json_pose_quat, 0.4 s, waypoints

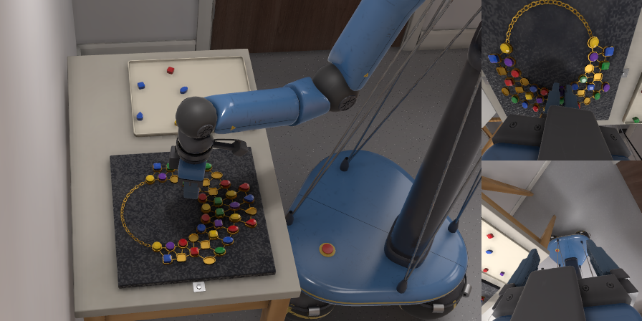R 532 11 141, 0 0 -100, 0 -100 0, 94. L 333 569 65, 0 -1 -100, 35 -94 1, 12. Base. Camera -69 1438 1387, 21 -58 -79, -90 -44 9
{"right": {"position": [0.532, 0.011, 0.141], "rotation": [0.000, -1.000, 0.000, 0.000], "gripper": 0.094}, "left": {"position": [0.333, 0.569, 0.065], "rotation": [0.004, 0.984, 0.178, -0.001], "gripper": 0.012}, "base": [0.000, 0.000, 0.000]}

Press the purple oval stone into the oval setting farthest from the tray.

{"left": {"position": [0.273, 0.637, 0.063], "rotation": [-0.001, 0.967, 0.253, -0.001], "gripper": 0.000}}
